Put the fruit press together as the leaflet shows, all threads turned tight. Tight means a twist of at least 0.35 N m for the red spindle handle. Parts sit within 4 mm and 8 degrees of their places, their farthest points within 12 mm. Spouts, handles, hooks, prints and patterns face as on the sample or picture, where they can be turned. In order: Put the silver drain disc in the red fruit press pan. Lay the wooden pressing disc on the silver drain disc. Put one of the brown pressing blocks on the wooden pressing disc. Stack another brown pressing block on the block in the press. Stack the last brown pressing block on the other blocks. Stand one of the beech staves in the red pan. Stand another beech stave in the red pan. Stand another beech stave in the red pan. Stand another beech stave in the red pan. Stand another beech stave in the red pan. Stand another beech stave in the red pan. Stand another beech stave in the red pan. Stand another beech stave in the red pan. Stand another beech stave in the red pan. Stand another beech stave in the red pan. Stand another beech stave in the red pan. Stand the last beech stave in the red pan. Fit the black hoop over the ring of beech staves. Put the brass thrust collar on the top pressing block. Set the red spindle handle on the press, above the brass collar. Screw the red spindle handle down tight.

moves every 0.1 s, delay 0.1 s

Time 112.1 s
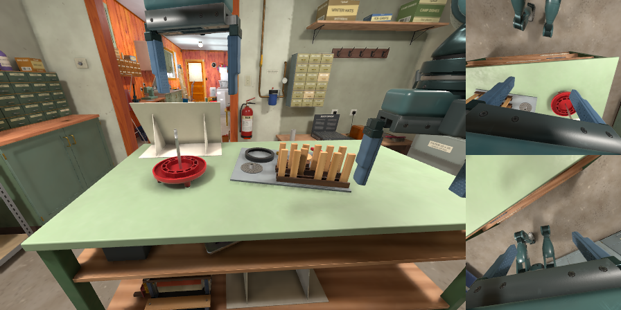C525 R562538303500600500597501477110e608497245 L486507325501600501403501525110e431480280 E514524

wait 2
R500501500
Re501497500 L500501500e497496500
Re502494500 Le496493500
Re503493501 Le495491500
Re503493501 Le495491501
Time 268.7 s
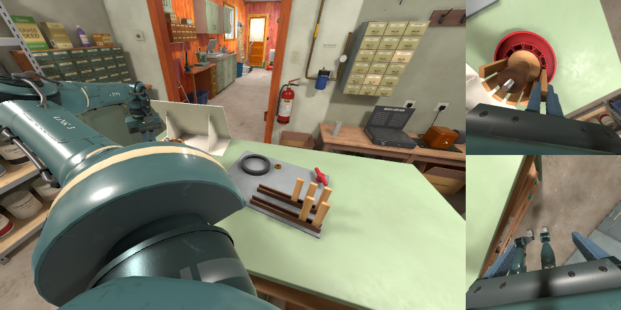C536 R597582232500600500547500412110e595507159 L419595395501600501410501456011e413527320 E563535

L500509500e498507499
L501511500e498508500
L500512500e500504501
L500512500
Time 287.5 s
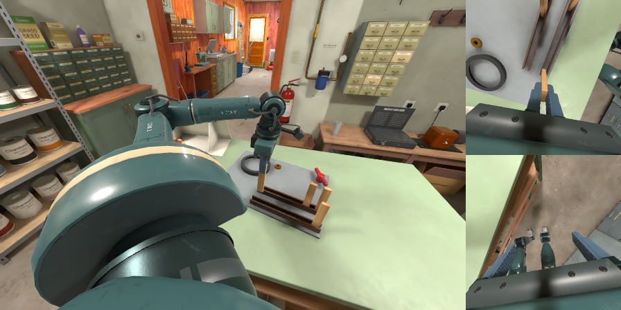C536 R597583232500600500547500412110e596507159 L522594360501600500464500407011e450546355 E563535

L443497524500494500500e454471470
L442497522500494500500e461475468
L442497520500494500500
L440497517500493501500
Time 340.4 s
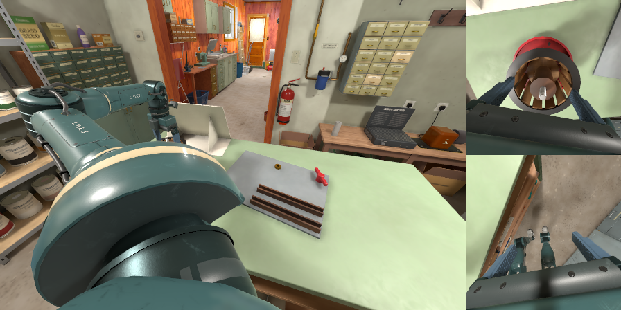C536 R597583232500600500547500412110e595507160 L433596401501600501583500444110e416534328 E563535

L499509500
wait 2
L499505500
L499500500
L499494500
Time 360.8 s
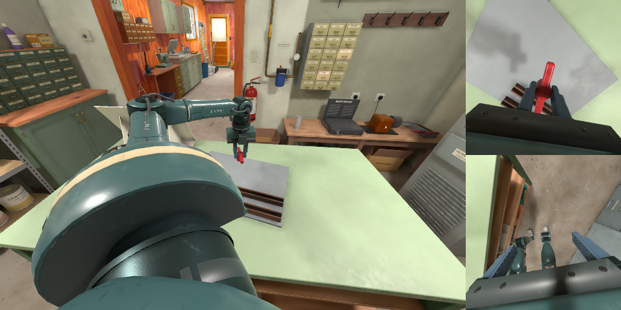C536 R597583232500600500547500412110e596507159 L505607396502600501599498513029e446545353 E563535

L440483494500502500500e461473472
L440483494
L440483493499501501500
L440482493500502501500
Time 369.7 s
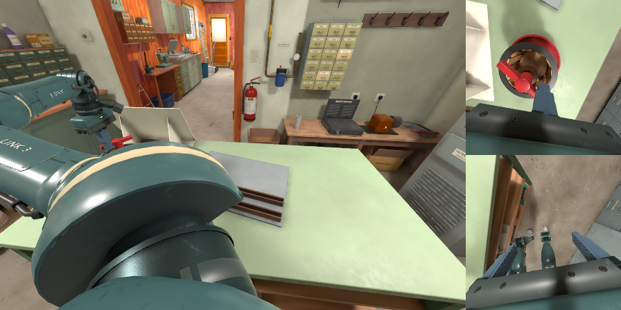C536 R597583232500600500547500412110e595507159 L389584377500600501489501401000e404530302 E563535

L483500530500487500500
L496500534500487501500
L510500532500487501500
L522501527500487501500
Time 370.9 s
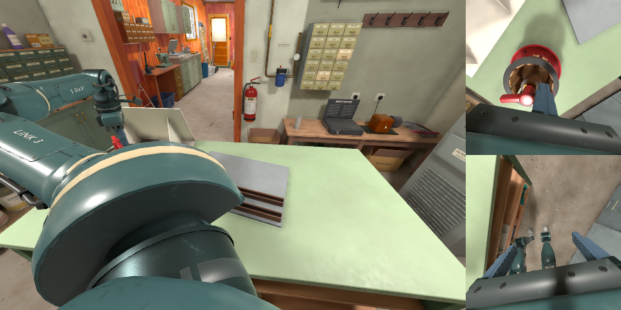C536 R597583232500600500547500412110e595507159 L401584381500600502548501412000e406528307 E563535

L469501488499487500500
L465501501499487500500
L470501515500487500500
L477500525500487500500
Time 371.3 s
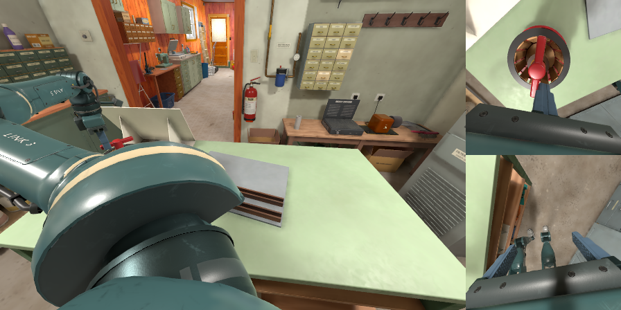C536 R597583232500600500547500412110e596507160 L387585378500600501565500424000e405528304 E563535

L489500531500487500500
L502500534500487501500
L516500530501487501500
L527501523501488501500
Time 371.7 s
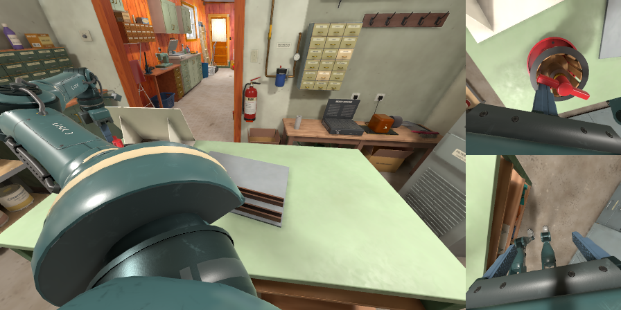C536 R597583232500600500547500412110e596507159 L385585391500600501579500439000e412531320 E563535

L532500510500488500500e501497499
L534500497500487500500e493496486
L528500483501487500500
L521500473500487500500
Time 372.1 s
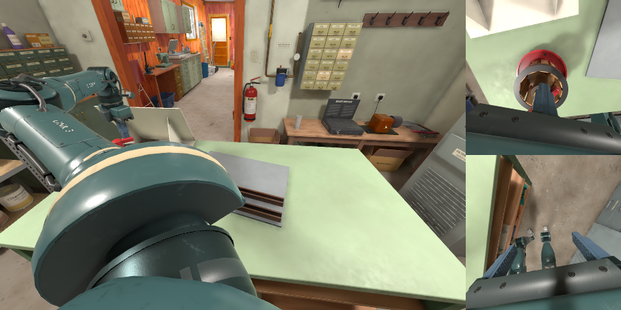C536 R597582232500600500547500412110e596507159 L399585394500600501589501455000e412529320 E563535

L508500467500487499500
L495500466500487499500
L482500471500487499500
L472500480499487499500
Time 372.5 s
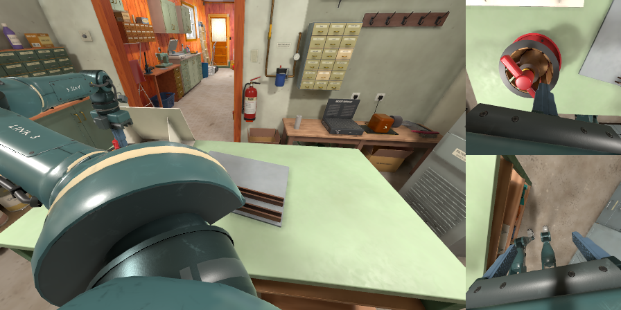C536 R597582232500600500547500412110e595507159 L400584380500600502596500474000e407525306 E563535

L467501493499487500500
L466501506500487501500
L473500519500487500500
L481500529500487500500
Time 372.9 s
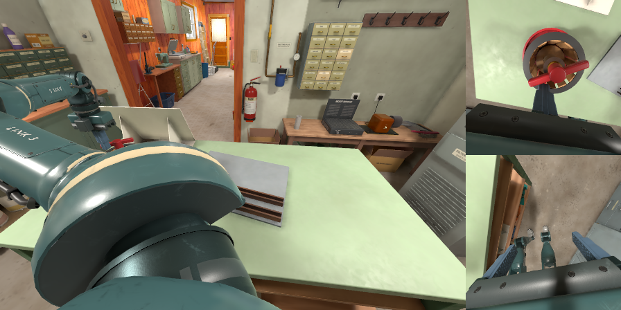C536 R597582232500600500547500412110e595507159 L386585379500600501600500494000e406526304 E563535

L495501534500487501500
L508501534500487501500
L520500527500487500500e513504523
L527500518500488500500e506501510
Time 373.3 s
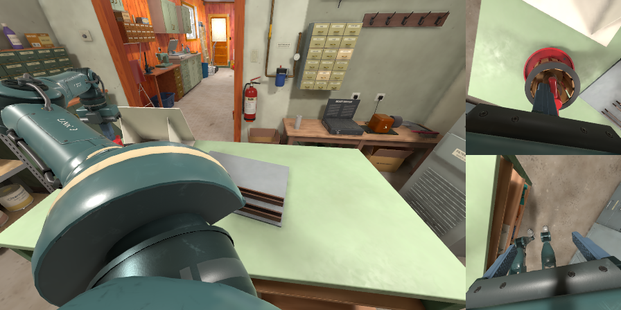C536 R597582232500600500547500412110e595507159 L386585393500600501599499514000e413529321 E563535

L519500509501493501500
hold
hold
L500500500500500499500
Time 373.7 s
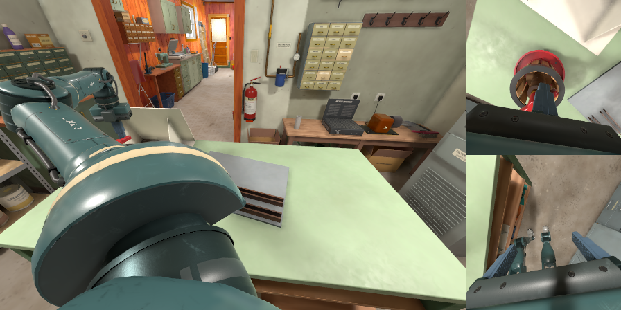C536 R597583232500600500547500412110e596507159 L392585396500600501597500523000e414529324 E563535

hold
hold
L514500495500495500500
L527500488500489500500
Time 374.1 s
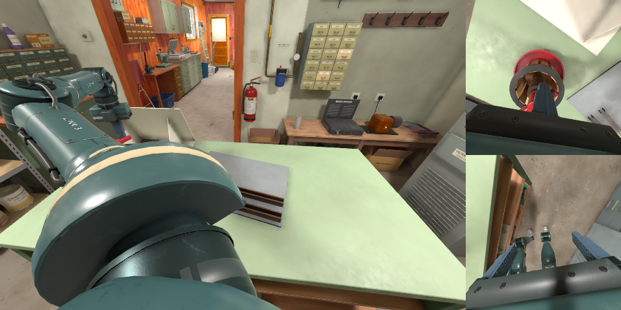C536 R597583232500600500547500412110e596507159 L393585396500600501597499524000e414529324 E563535

L527500478500487500500
L517500470500487500500
L502500466500487500500
L489500467500487499500
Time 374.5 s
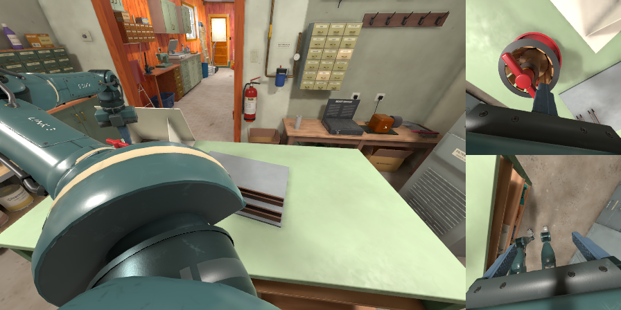C536 R597583232500600500547500412110e595507159 L402585386500600502590500543000e409524312 E563535

L478500475499487499500e493501478
L470500485499487500500
L466501499499487500500
L467500512500487500500
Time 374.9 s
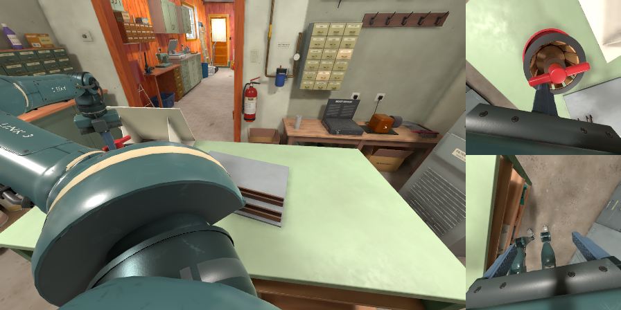C536 R597583232500600500547500412110e595507159 L392585377500600501580499560000e406523302 E563535

L477501524500487500500
L486501531500487501500
L500500534500487501500
L513500532500487500500
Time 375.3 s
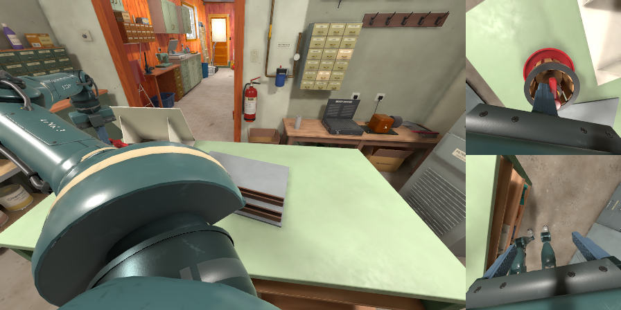C536 R597582232500600500547500412110e596507159 L383585387500600501566499575000e410526315 E563535

L525500523501487500500
L532500513501487501500
L533500498500487501500
L530499488500488500500e491489480
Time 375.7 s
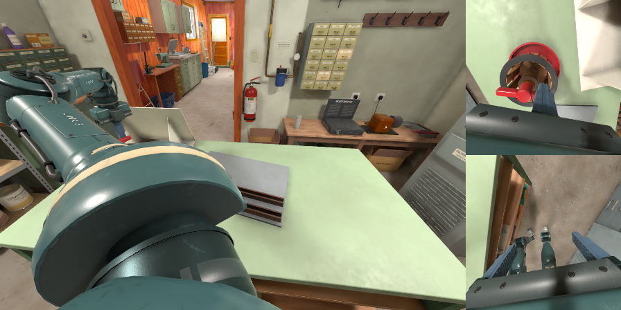C536 R597583232500600500547500412110e596507159 L394585396500600501550499587000e415526323 E563535

L520490489500492499500
L507483494500496499500
L496485495500498500500
L490491494
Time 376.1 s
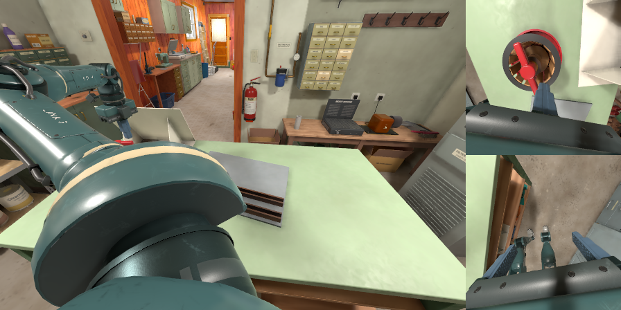C536 R597583232500600500547500412110e595507159 L401581392500600501540499592000e413521317 E563535

L486496492
L485500490500500500540
L486501490500500500540
L488501492500500500540
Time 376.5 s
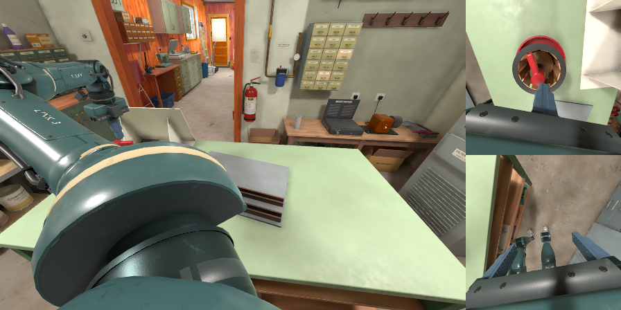C536 R597583232500600500547500412110e596507159 L395579388500600501540499592000e412521314 E563535

L493500496500500500540
L498500499500500500540
L500500500500500500536
hold
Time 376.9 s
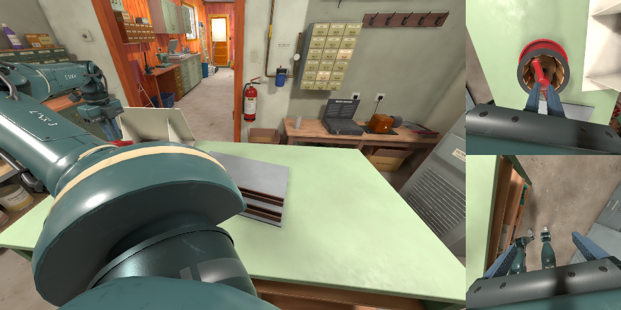C536 R597583232500600500547500412110e596507159 L393579386500600501540499592019e411521313 E563535

hold
hold
hold
L500502500
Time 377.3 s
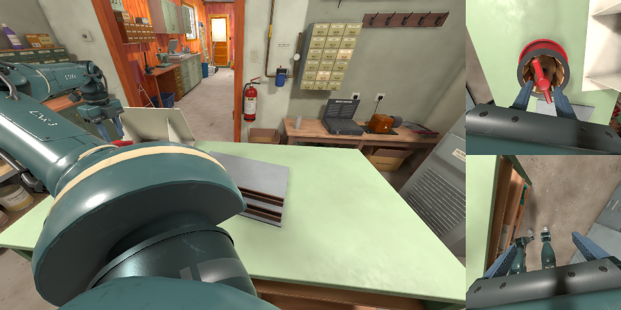C536 R597583232500600500547500412110e596507159 L393579386500600501540499592041e411521312 E563535

L500505500
L500509500500499500500
L500512500
L500514500
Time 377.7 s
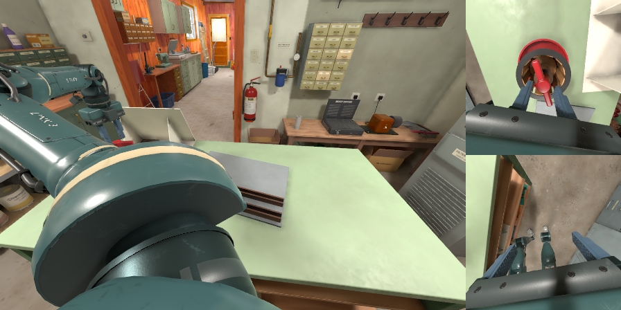C536 R597583232500600500547500412110e596507159 L392582386500600501539499592041e410521313 E563535

L501513500
L501509500
L500506500
hold
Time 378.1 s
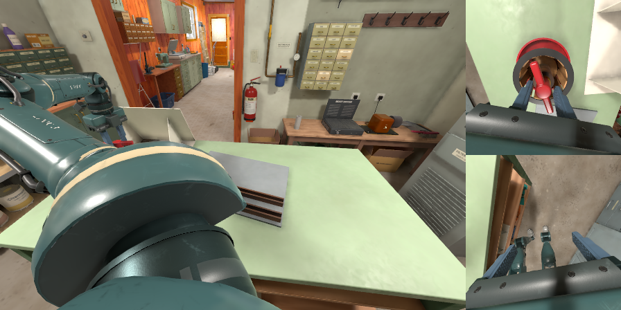C536 R597583232500600500547500412110e596507159 L393587386500600501539499592041e410523313 E563535

hold
L500500500500500500472
hold
hold
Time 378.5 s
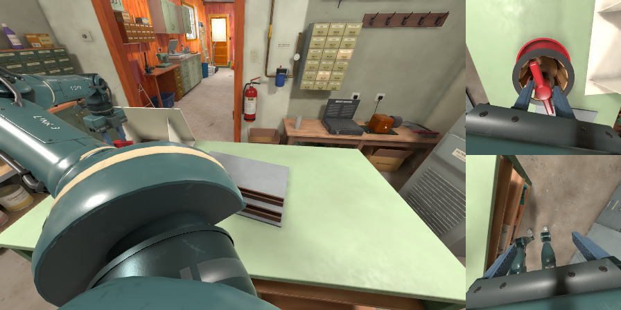C536 R597583232500600500547500412110e596507159 L393588386500600501539499592034e410524313 E563535

hold
hold
hold
L500500500500511500500
L500501500500523500500e497508499
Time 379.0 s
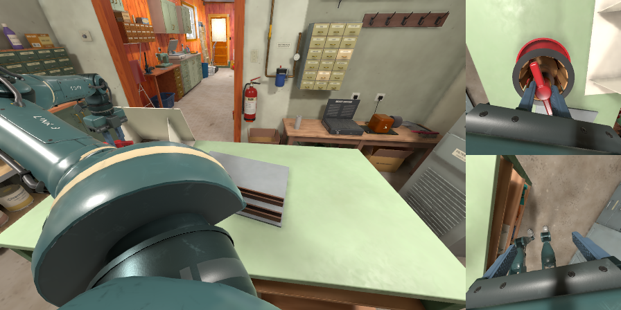C536 R597583232500600500547500412110e596507159 L393588386500600501539499592029e410524313 E563535

L500502500500536500500
L500503500500546500500
L500504500500550500500
L500505500500551500500
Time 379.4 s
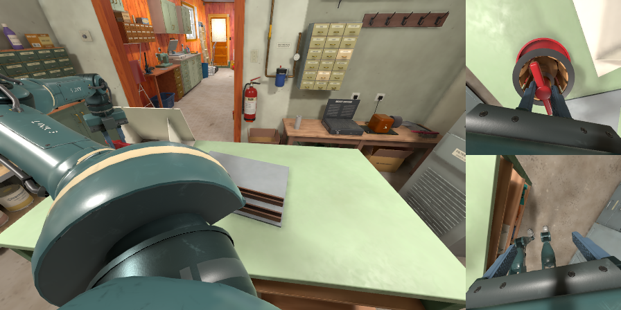C536 R597583232500600500547500412110e595507160 L393588386500600501579499561029e409526312 E563535

L500505500499549500500
L500501501500487500500
hold
L500500500
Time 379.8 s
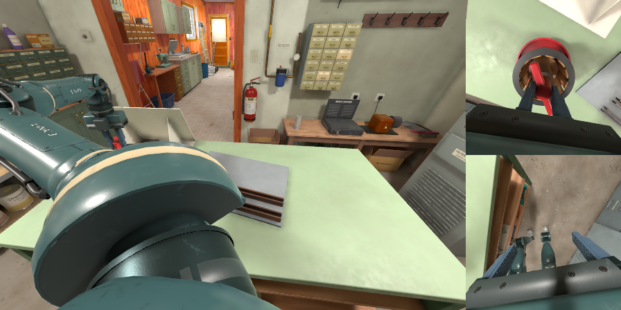C536 R597583232500600500547500412110e595507160 L393588386500600502597499525029e409527312 E563535

hold
hold
L500501500500505500500
L500502500500511500500
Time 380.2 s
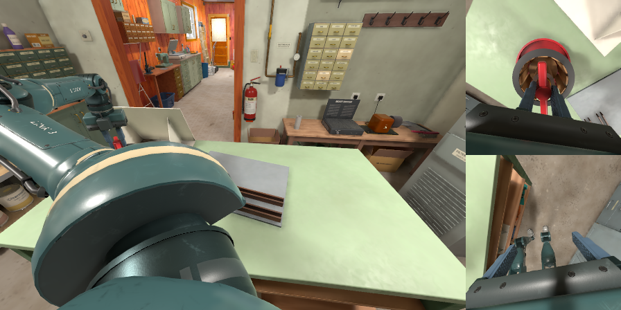C536 R597583232500600500547500412110e596507159 L393588386500600502593499538028e409526312 E563535

L500503500500516500500
L500505499499520500500e498508500
L500505499499519500500
L500506500499515500500
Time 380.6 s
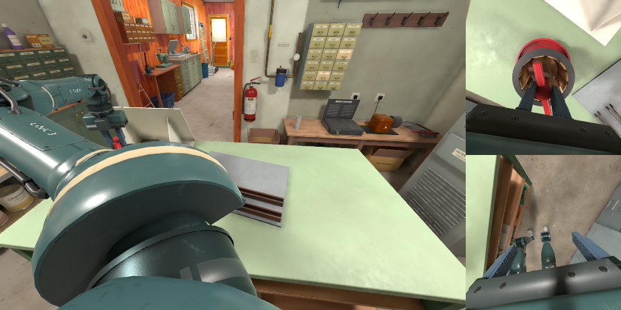C536 R597583232500600500547500412110e595507160 L392588386500600502598500518029e408528312 E563535

hold
L500505500500504500500
hold
hold
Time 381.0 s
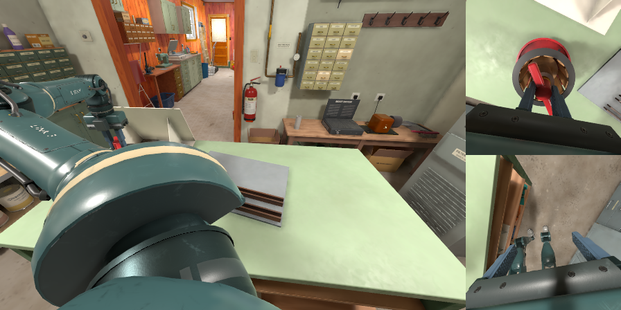C536 R597583232500600500547500412110e595507160 L392588386500600502600500507029e408528312 E563535

L499502500
L500500500500503500518
hold
L499499500
hold
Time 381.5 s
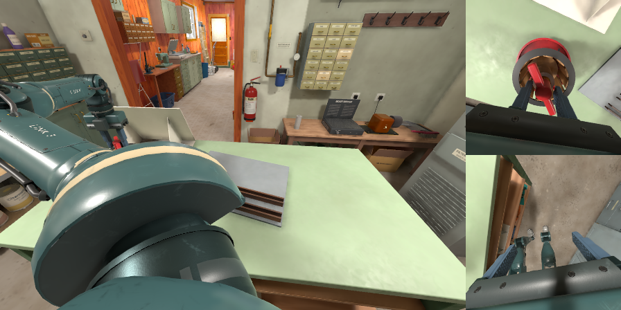C536 R597582232500600500547500412110e595507159 L393588386500600502600500505046e408528312 E563535

hold
hold
L501496500
L501490500
L501483499500499500500
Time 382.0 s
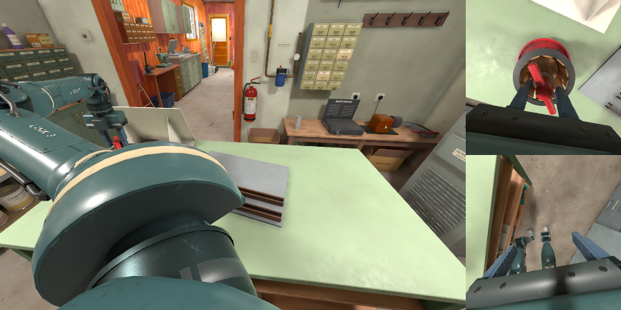C536 R597582232500600500547500412110e595507159 L393587386500600502600500504047e408528312 E563535

L505479499
L515481497500499500500
L526487496500498500500
L537493494499497500500
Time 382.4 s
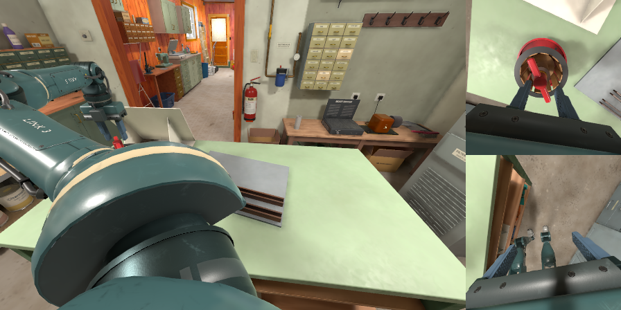C536 R597582232500600500547500412110e595507159 L396579385500600502600500505047e409523310 E563535

L545498492499497499540e499493492
L547500492500497499540e499495493
L547500492500496499540e501493496
L545500492499496500540e502494499
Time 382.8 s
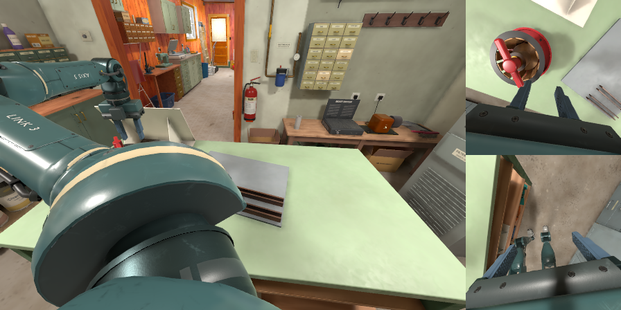C536 R597583232500600500547500412110e595507159 L412577383500600501600500509047e409520306 E563535

L542500493500497500540
L531501495500498499540
L519500496
L510500498
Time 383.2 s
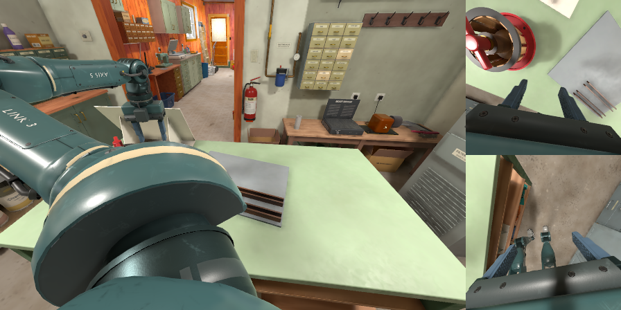C536 R597583232500600500547500412110e595507159 L432577379500600501599500515067e410517307 E563535

hold
hold
hold
hold
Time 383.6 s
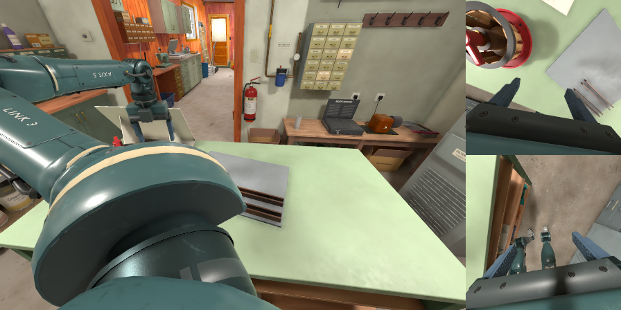C536 R597583232500600500547500412110e595507159 L435577379501600501599499515089e410517307 E563535

hold
hold
hold
hold
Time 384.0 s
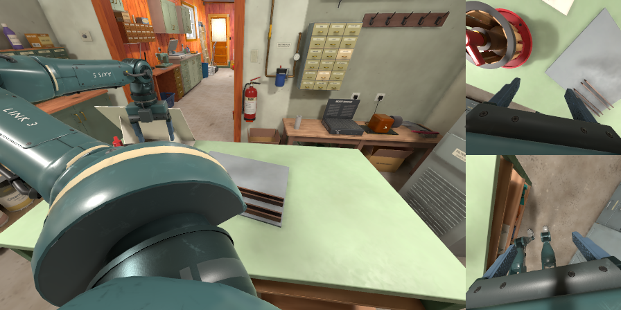C536 R597583232500600500547500412110e595507159 L435577379501600501599499515089e410517307 E563535

hold
hold
hold
hold
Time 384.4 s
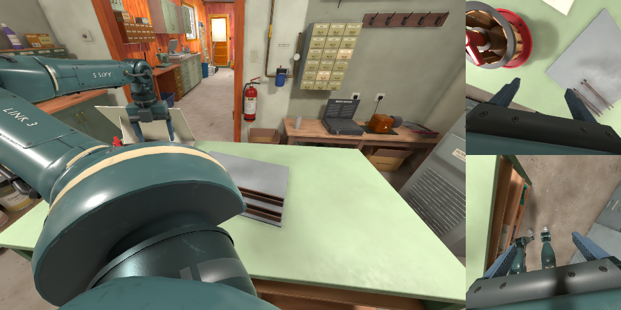C536 R597583232500600500547500412110e595507159 L435577379501600501599499515089e410517307 E563535

done
